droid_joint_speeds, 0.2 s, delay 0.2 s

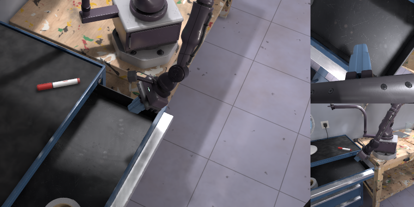R joints -22 46 -35 116 141 -29 124, 353 -163 160, -3 -66 -75, -100 5 0, 0. Camera 1080 -469 1290, -52 27 -81, 34 94 9

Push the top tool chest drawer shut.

[0.13, 0.26, 0.54, -0.70, 0.01, -0.60, 0.16, 1.00]
